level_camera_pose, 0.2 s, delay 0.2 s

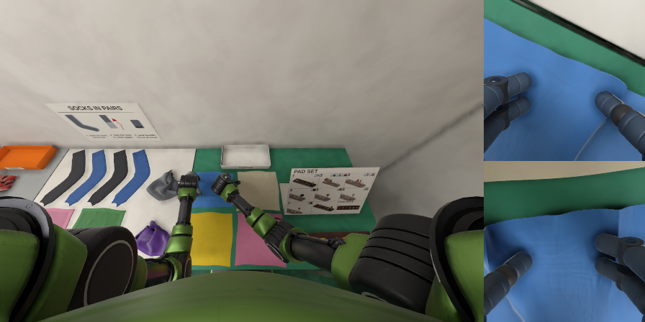R -92 912 367, 0 100 0, -3 0 -100, 55, tips 0 -37 146, 12 35 147, -12 34 147. L -268 912 374, 0 100 0, -34 0 94, 55, tips 0 36 145, 12 -36 146, -12 -37 146. Base. Head 0 58. Camera 1729, 0 85 53, 100 0 0
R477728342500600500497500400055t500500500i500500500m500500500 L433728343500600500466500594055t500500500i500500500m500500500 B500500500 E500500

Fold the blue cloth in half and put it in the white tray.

R477728342500600499497499400012t500517496i500487498m500487498 L433728344500600500466500594005t500472492i500523496m500523496
